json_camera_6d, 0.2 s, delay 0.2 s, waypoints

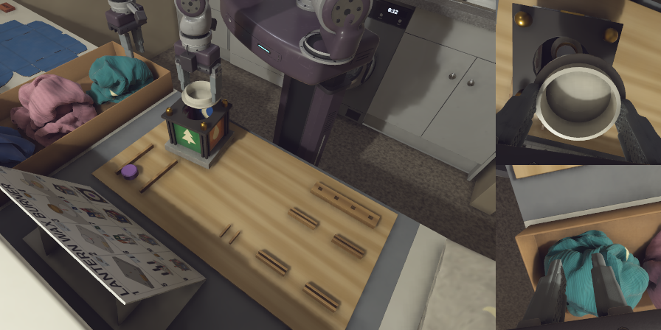R -343 -348 919, -6 63 77, -58 61 -54, 30. L -120 -191 772, -5 64 77, 88 39 -27, 82. Base. Camera 720, 6 -63 -78
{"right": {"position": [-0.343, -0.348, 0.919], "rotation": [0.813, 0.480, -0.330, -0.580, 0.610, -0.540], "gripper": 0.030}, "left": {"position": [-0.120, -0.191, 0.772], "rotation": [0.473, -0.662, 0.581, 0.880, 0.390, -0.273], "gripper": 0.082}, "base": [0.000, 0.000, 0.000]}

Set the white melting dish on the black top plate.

{"right": {"position": [-0.342, -0.347, 0.919], "rotation": [0.813, 0.480, -0.330, -0.580, 0.610, -0.540], "gripper": 0.030}, "left": {"position": [-0.137, -0.189, 0.811], "rotation": [0.495, -0.657, 0.568, 0.867, 0.411, -0.280], "gripper": 0.076}, "base": [0.000, 0.000, 0.000]}
